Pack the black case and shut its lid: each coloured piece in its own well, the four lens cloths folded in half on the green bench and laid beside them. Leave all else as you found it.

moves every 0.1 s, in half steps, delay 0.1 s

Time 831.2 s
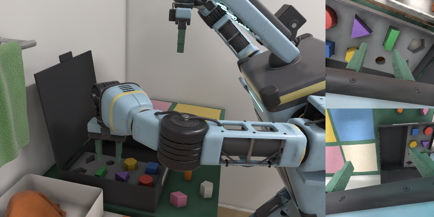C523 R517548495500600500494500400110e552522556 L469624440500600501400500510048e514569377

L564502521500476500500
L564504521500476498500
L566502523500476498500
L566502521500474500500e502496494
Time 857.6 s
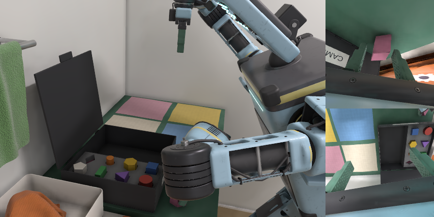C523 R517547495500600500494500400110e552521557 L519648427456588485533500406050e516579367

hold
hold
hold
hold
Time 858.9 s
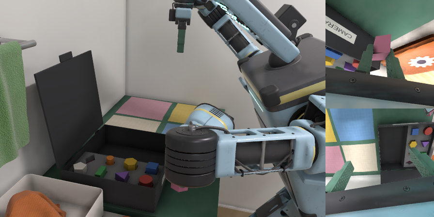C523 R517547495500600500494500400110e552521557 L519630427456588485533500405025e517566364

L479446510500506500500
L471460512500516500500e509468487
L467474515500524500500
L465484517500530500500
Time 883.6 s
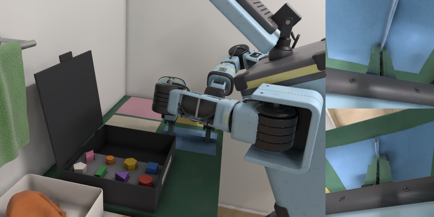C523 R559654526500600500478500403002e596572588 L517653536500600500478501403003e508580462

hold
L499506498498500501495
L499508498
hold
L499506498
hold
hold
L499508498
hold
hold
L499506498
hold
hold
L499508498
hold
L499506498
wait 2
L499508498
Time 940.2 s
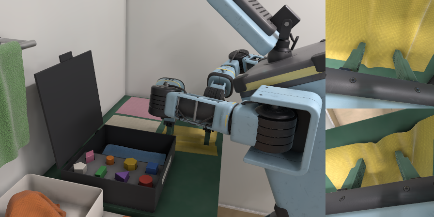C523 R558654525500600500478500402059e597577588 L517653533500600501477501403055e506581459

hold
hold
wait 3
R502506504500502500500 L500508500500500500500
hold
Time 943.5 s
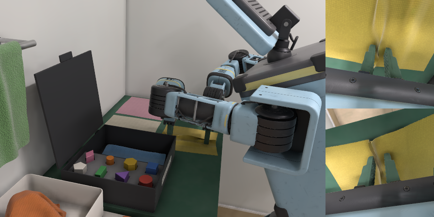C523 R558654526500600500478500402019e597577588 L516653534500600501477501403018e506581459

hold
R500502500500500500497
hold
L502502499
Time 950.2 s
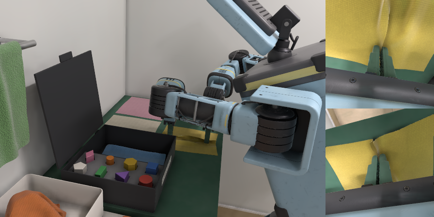C523 R558654526500600500478500402002e597578588 L516653534499600501478501403003e506581459

R498484496 L501482497497500499495
R498480496 L501480497
R500480496 L499482498
R500482496 L497482499
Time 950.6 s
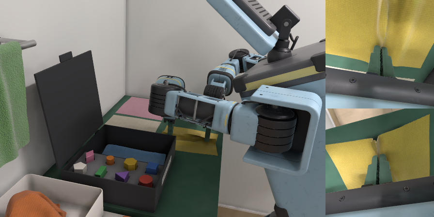C523 R558651525500600500478500402002e597576588 L517650533500600500477500403002e505579459

R498486496 L499484498
R499488498 L499488498
R499492498 L500492500
R500496500 L500496500
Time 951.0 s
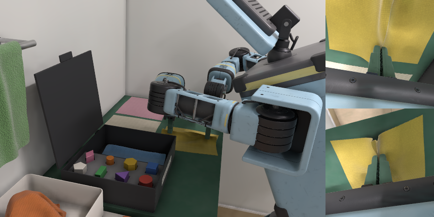C523 R558648525500600500478500402002e596574588 L516647533500600500478500403002e505578458

hold
R500500500
hold
hold
R500496496 L500496496
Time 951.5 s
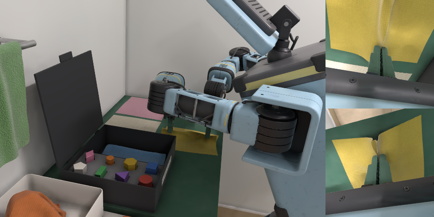C523 R558648524500600500478500402002e596574588 L516646533500600500477500403002e505578458

R498490492 L498490492
R496482487 L498482487
R495478480 L497476484
R496474478500502500500 L496472482501500497500
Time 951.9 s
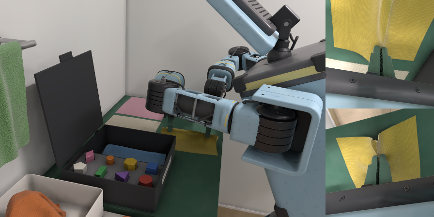C523 R557644522500600500478500402002e594572587 L516643530500600500477500403002e503575456

R494472478 L495474480
R494472478 L495474480
R494474478 L495472480e488478484
R496474478e482480486 L495472480e488474484
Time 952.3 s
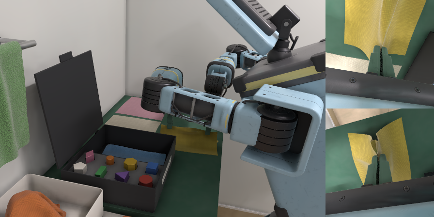C523 R556638517500600500477500403002e590570584 L515637526501600500477501403002e500572451

R496472478e483478488 L497474479
R496472478e482480486 L495474480500498500500
R494474478499500498500 L494474478
R494474478 L494476478
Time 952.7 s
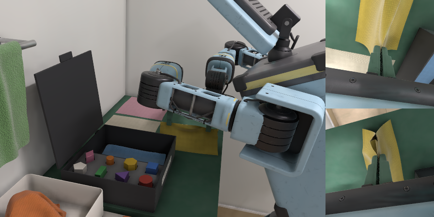C523 R555633512500600500477500403002e586565581 L514631521501600500478500402002e497568447

R494472478 L495472480
R495476480 L497476481
R496478482 L497478484
R498484487 L496484487
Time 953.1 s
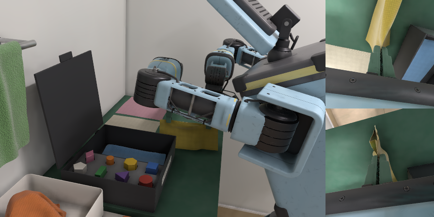C523 R554627508500600500477500403002e583562579 L513626517501600500478501402002e495565443

R498488492 L496488491
R498494496
R499498498
hold
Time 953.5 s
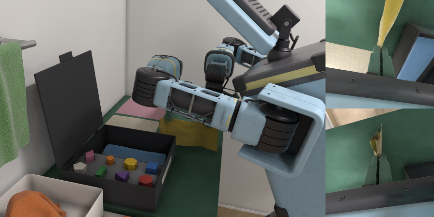C523 R554625507501600500477500403002e582561578 L513624516501600500478500402002e495564442

hold
hold
hold
hold
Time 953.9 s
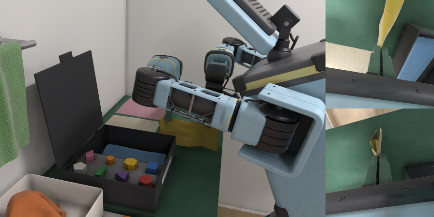C523 R554625507501600500477500403002e582561578 L513624516501600500478500402002e495564442

hold
hold
hold
hold
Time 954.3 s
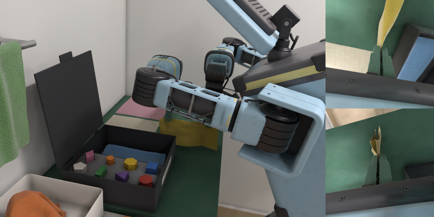C523 R554625507501600500477500403002e582562578 L513624516501600500478500402002e495564442

hold
hold
hold
hold
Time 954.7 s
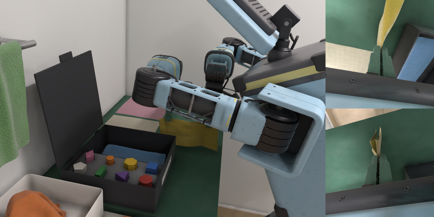C523 R554626507501600500477500403002e582562578 L513624516501600500478500402002e495564442

hold
R502504504 L502504504
R502510508 L504510507
R502516513 L504516512
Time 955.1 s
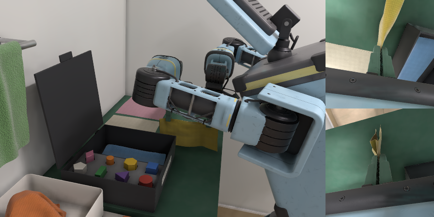C523 R554626508501600500477500403002e582562578 L513625517501600500478500402002e495565443

R503520516 L503518516501502502500
R505522520501498502500 L504522518
R505522520 L504522518
R505522520 L505522520
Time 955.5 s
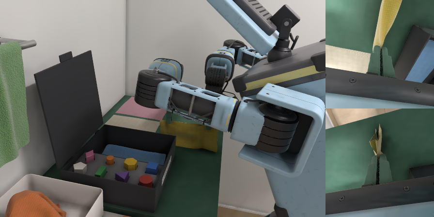C523 R555631512500600500478500402002e585565581 L514630521500600500477500403002e497567446

R503522521 L506522522
R503522521 L506522522
R504520522 L506520522
R506520522e520506514 L505520520
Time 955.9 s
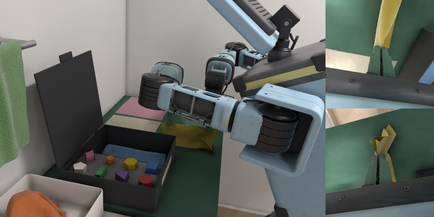C523 R556635516500600500478500402002e589568584 L515634525500600500477500403002e499570450

R506520522e520506514 L505520520
R506520522e520508513 L505522520
R505522520e516510510 L506522522
R503522521 L506520522
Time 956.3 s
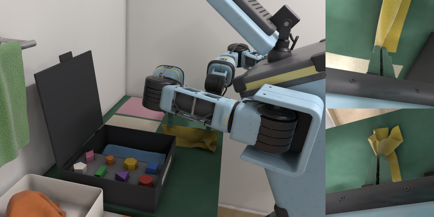C523 R557640521500600500478500402002e593570586 L516639530500600500477500403002e502573455

R504520522 L505520520
R504518522 L503518521e517504521
R506520522 L506520522
R504520522 L506520522
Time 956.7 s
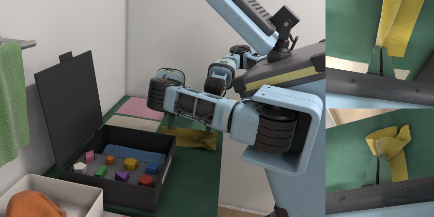C523 R558644525500600500478500402002e597572589 L517643534500600500477500403002e505575459

R504520522 L506520522
R505518524 L505518524
R505518524 L505518524
R505518524 L507518523
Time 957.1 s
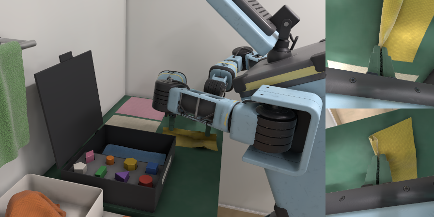C523 R559648530500600500478500402002e602574591 L518647539500600500477500403002e510579464

R507518523 L504516522
R506516522 L506514522
R505514520 L504514518
R503510516 L504510513
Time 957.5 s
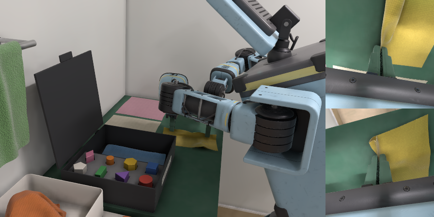C523 R560652535500600500478500402002e606576592 L519650544500600500477500403002e515582468

R502506513 L503508510
R500504504 L501504506
R500502500
hold
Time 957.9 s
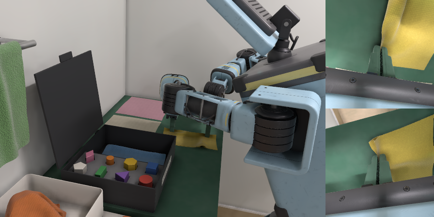C523 R560653536500600500478500402002e607576593 L519652545500600501478501403002e516583469

hold
R503498505500500500516 L503500505500500500516
R503498510500500500524 L504500509498500501524
R503498512 L505498511
R503496510500502500511 L502496508500500500515
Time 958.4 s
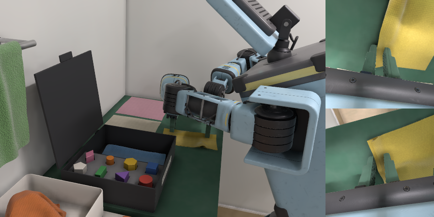C523 R561653537500600500478500402026e609576593 L520651546500600500477500403026e519583471

R502492504 L501492506
R500488500500500500512 L499488503501500502512
R500486500 L500486500
R500484500 L500484500
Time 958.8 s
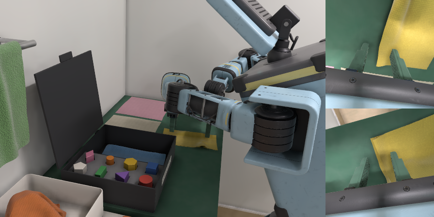C523 R561651538500600500477500403048e610575594 L520650547499600500477500403049e519582472

R500484500 L500484500
R500486500 L500486500
hold
L500498500
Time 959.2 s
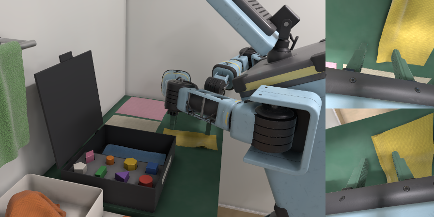C523 R561648538500600500478500403048e610574594 L520646547499600500477500403049e518580471

hold
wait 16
R497504499500498500492 L496504495501498497492
R496510497500496500500 L493510490501494497500
R494516496500494500500 L492514488499494498500
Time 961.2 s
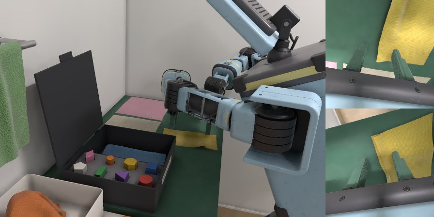C523 R561648538500600500478500402048e610574594 L520647547500600501479501402041e517581470

R494518496500494500500 L493516490500496500500
R496518497 L495516494500498500500
R499514498 L498516496
R500510500e495496498 L500512500
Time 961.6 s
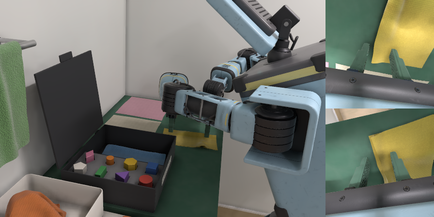C523 R560652537500600500482500402040e608576593 L518650545501600500481500402041e516583469

R500508500e495496498 L501510502
R500504500e497500499 Le504496503
hold
hold
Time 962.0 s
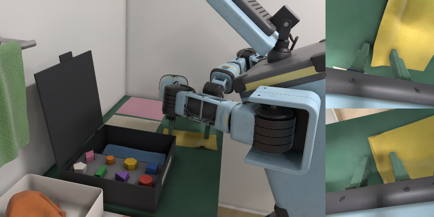C523 R560653537500600500482500402040e608576593 L518652545500600500481500402041e517583470

hold
hold
R500502500 L500502500
R500504500 L500504500
R500506500 L500506500
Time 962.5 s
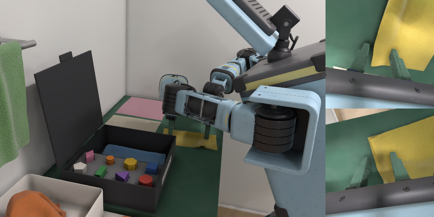C523 R560654537500600500481500402040e608576593 L519652545501600500481500402041e517583470

R500506500 L500506500
R500506500 L500506500
R500504500 L500504500
hold
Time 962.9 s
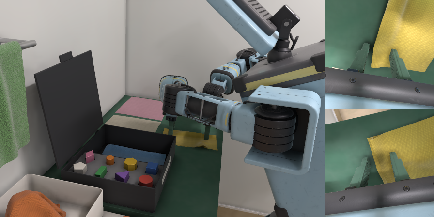C523 R560654537500600500481500402040e608576593 L519653545500600500481500402041e517583470

hold
R500504500 L499504498
R501504497 L500506496
R499504494502500499495 L499504494500500500495
R499504494 L498504492
R499504494500500500493 L499504494500500500494
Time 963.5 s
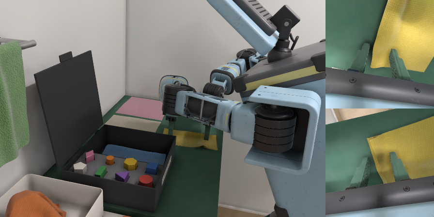C523 R560654537500600500482500402034e607576593 L518653544500600500481500402035e516583469

R499506494 L497506495
R499504494499500498494 L497506495502500499494
R499504494 L498504492
R499504494500500500495 L497506495500500500495
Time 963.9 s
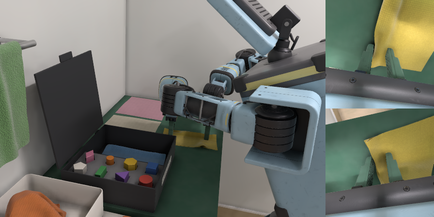C523 R559654536500600500481500402024e606577592 L518653543500600501481501402023e514583467

R498506492 L497506495
R501504493500500500494 L497506495500498500494
R500504491 L496504493
R498506492500500500496 L497506490499500498495
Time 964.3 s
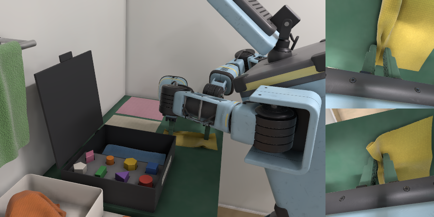C523 R559654534500600500481500402013e605577592 L518653542500600501482501402014e513583467

R498504492 L497506490
R499504494500500500495 L498506492500500500495
R500506496499500498495 L497506495500500500495
hold
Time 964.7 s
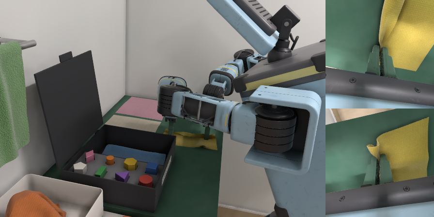C523 R559654533500600500481500402002e604577591 L518653541501600501481501402003e512583466

R501504497
R501504497500500500500
hold
hold
